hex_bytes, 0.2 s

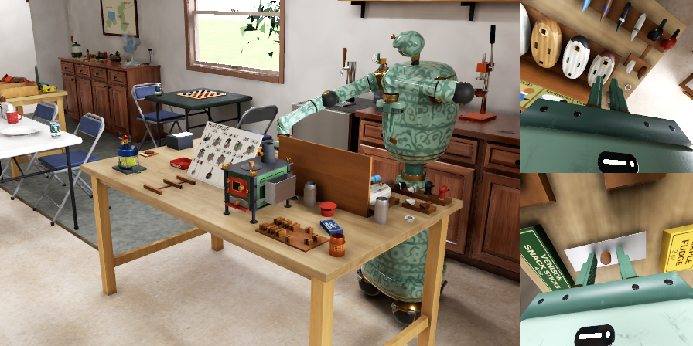R 125 848 2823, 0 100 1, -66 1 -75, 36. L 559 542 2299, 0 100 0, 85 1 -53, 14. Base. Camera 872, 0 31 95, 100 0 0

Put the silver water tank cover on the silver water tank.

8008008008018027F1FF0800800800800800800DFE800800800
